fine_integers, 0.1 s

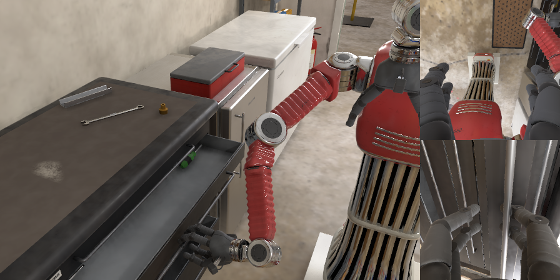R 607 -514 714, 0 -95 -30, -1 -30 95, 32, tips 18 -24 147, 18 24 147, -18 24 146, -18 -24 147. L 464 -83 1139, 0 0 -100, 0 -100 0, 126, tips 18 74 147, 18 -74 147, -18 -74 147, -18 74 147. Camera 1300 -103 1558, -77 -37 -52, -44 90 0
60670,-51391,71365,18721,-44,51,3159,1842,-2357,14691,1842,2402,14703,-1842,2403,14630,-1842,-2383,14693,46388,-8349,113894,-31412,9,24,12610,1842,7401,14657,1842,-7402,14656,-1842,-7403,14656,-1842,7408,14654

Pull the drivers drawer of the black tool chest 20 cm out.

60672,-50325,71201,18730,3,33,1686,1842,-2361,14689,1842,1983,14621,-1842,1911,14502,-1842,-2392,14689,46407,-8341,113887,-31411,11,11,12610,1842,7401,14657,1842,-7402,14656,-1842,-7403,14656,-1842,7408,14654
